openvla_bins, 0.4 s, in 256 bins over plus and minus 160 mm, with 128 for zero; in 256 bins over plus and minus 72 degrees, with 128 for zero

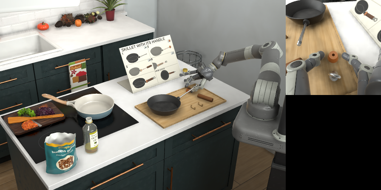R 306 -51 2425, -75 66 6, -34 -46 82, 50, tips 0 -38 176, 30 125 157, 0 35 178, -30 125 157. Base. Camera 2099, 0 -87 -49

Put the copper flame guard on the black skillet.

126 132 129 128 128 128 81 128 129 128 128 128 128 128 126 128 128 128 128 128 128 128
